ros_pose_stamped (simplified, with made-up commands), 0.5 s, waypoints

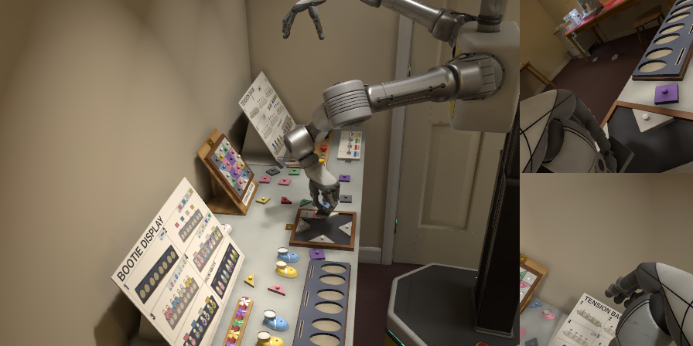R 624 -10 519, 5 0 -100, 100 0 5, 104, tips 9 -10 133, 25 112 135, 7 113 135, -11 113 131. L 470 355 64, -5 2 -100, 89 -46 -5, 0, tips 18 -39 123, 19 -62 123, 7 -47 75, -11 -44 67. Camera 194 1583 880, 32 -82 -47, -94 -33 -6
right_pose: {position: {x: 0.6243, y: -0.0104, z: 0.5188}, orientation: {x: 0.706, y: 0.707, z: 0.019, w: 0.019}}
right_gripper: {position: 0.1037}
right_thumb: {thumb_x: 0.0088, thumb_y: -0.0099, thumb_z: 0.1331}
right_index: {index_x: 0.0249, index_y: 0.1122, index_z: 0.1349}
right_middle: {middle_x: 0.0065, middle_y: 0.1127, middle_z: 0.1353}
right_ring: {ring_x: -0.0114, ring_y: 0.1131, ring_z: 0.1314}
left_pose: {position: {x: 0.4704, y: 0.3554, z: 0.0642}, orientation: {x: -0.855, y: -0.518, z: 0.017, w: 0.021}}
left_gripper: {position: 0.0001}
left_thumb: {thumb_x: 0.0176, thumb_y: -0.0385, thumb_z: 0.1226}
left_index: {index_x: 0.0188, index_y: -0.0624, index_z: 0.1234}
left_middle: {middle_x: 0.0073, middle_y: -0.0472, middle_z: 0.0747}
left_ring: {ring_x: -0.0109, ring_y: -0.0444, ring_z: 0.0671}

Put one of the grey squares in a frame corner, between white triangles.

right_pose: {position: {x: 0.6248, y: -0.0104, z: 0.5183}, orientation: {x: 0.706, y: 0.707, z: 0.019, w: 0.019}}
left_pose: {position: {x: 0.5192, y: 0.4357, z: 0.0430}, orientation: {x: -0.814, y: -0.580, z: 0.018, w: 0.022}}
left_gripper: {position: 0.0000}
left_thumb: {thumb_x: 0.0177, thumb_y: -0.0409, thumb_z: 0.1213}
left_index: {index_x: 0.0189, index_y: -0.0600, index_z: 0.1223}
left_middle: {middle_x: 0.0073, middle_y: -0.0474, middle_z: 0.0744}
left_ring: {ring_x: -0.0109, ring_y: -0.0444, ring_z: 0.0663}
